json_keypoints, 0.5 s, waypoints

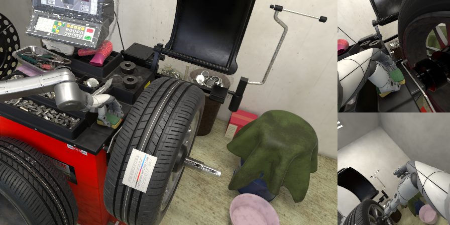R 665 -10 892, -17 99 -2, 94 16 30, 104, tips 9 -10 133, 25 112 135, 7 113 135, -11 113 131. L 335 696 701, 35 -1 -94, -48 -86 -17, 39, tips 14 -20 134, 25 -75 135, 6 -76 136, -11 -71 132. Camera 413 -66 1428, 13 74 -66, 99 -7 12
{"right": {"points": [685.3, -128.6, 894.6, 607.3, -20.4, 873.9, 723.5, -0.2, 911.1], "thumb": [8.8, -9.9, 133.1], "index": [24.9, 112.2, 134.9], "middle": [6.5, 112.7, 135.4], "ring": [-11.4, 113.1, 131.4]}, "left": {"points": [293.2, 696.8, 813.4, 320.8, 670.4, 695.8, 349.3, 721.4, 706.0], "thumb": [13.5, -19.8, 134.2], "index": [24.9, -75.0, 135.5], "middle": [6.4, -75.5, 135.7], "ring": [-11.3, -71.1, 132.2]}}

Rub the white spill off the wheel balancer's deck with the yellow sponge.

{"right": {"points": [685.2, -128.7, 894.5, 607.2, -20.5, 873.8, 723.4, -0.3, 911.2]}, "left": {"points": [282.8, 666.1, 842.1, 315.1, 650.4, 725.4, 331.5, 690.8, 732.9], "thumb": [14.4, -24.8, 133.7], "index": [24.7, -73.1, 135.2], "middle": [6.4, -73.2, 135.3], "ring": [-11.3, -68.5, 131.7]}}
